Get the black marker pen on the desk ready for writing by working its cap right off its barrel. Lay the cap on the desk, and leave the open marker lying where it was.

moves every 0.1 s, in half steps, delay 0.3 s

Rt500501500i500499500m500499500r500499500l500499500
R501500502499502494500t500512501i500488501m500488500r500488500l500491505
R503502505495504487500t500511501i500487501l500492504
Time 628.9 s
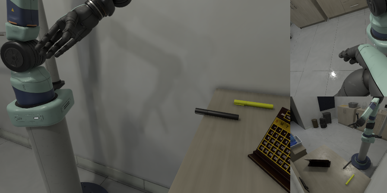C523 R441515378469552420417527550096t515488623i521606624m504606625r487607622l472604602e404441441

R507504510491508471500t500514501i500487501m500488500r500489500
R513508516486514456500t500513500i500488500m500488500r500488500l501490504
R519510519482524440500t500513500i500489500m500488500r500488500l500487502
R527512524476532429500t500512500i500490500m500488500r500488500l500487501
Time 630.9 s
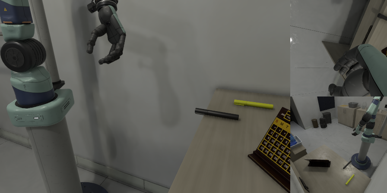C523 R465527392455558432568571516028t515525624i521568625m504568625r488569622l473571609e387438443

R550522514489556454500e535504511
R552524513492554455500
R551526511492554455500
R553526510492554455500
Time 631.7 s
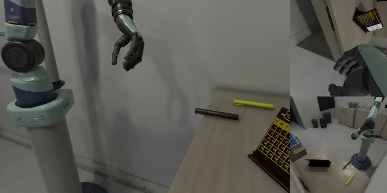C523 R482535396454576454587528459028t515525624i521568625m504568625r488569622l473571609e398440445

R562534510493556449500
R565538511495558448500
R571542510496562446500e582536545
R575544510497564443500
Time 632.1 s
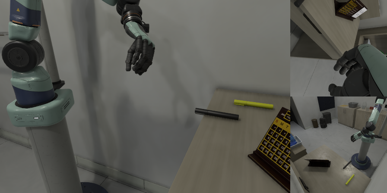C523 R491540398463586464575505434028t515525624i521568625m504568625r488569622l473571609e407442448

R583548511498566440500
R585552511499568439500
R589556510504572439500
R588558508507572440500
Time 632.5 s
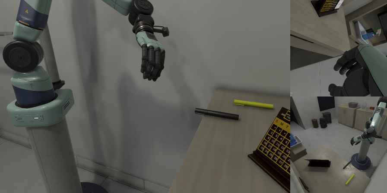C523 R503547400479594472547485413028t515525624i521568625m504568625r488569622l473571609e419447454

R585556507509572445500
R580554505511568449500
R571550505513562457500
R560542502513554464500
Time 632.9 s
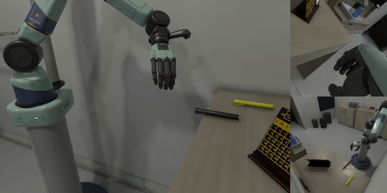C523 R518556402501597477504477403028t515525624i521568625m504568625r488569622l473571609e435457461

R547534502511542474500
R532524501509532482500
R519514501506520490500
R510506502503510494500
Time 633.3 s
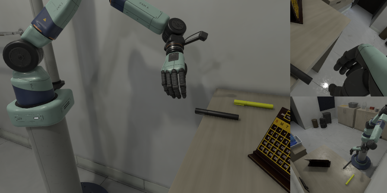C523 R530564403517597481466487407028t515525624i521568625m504568625r488569622l473571609e448468462

hold
hold
hold
R505502497498498501500
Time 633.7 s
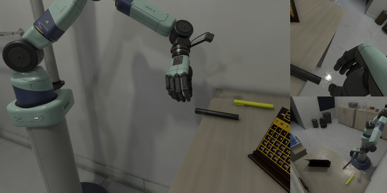C523 R533566403521596481455493411028t515525624i521568625m504568625r488569622l473571609e452473461

R512504493496498502500
R527508488494496506500
R539512484490496507500
R552516479487494509500
R558520476485492510500
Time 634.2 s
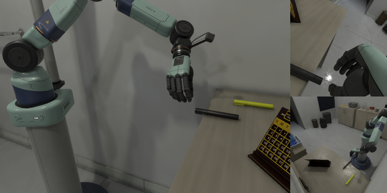C523 R534566402521596481456492411028t515525624i521568625m504568625r488569622l473571609e452473461

R561524474485492510500
R559528475485492510500
R551534477484492508500
R541538483486494507500
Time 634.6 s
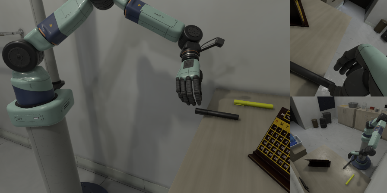C523 R542569399517595475459483410028t515525624i521568625m504568625r488569622l473571609e458481460

R527536488
R519528492
R509518495
R504508498500498500500
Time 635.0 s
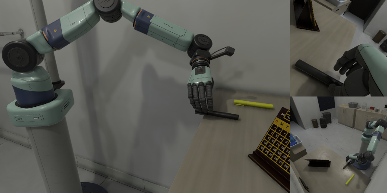C523 R550574395513594468464474410028t515525624i521568625m504568625r488569622l473571609e466493459

hold
hold
hold
Rt501503501i500495500m500495500r500495500l500495500
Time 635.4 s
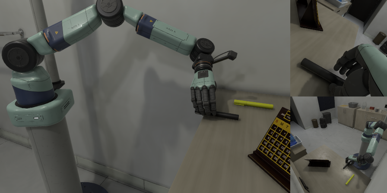C523 R552576394513594467465473410027t514526624i521568625m504568625r488569622l473571609e468497458

hold
Rt500503501i500495500m500495500r500494500l500495500
Rt500504500i500495500m500494500r500494500l500495500
Rt500505500i500495500m500495500r500494500l500495500
Rt500505500i500495500m500494500r500494500l500495500
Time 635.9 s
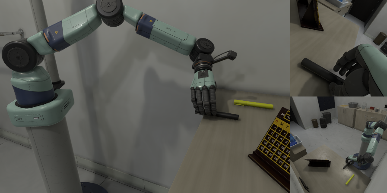C523 R552576394513594467465473410021t515529624i521565625m504565626r488566622l472567609e467497458

Rt500501499i500499499m500499499r500494500l500494500
Rt501514495i500494497m500496497r500497499
Rt502526489i499488495m500493496r500496498
Rt503534485i499483494m500491496r501495498
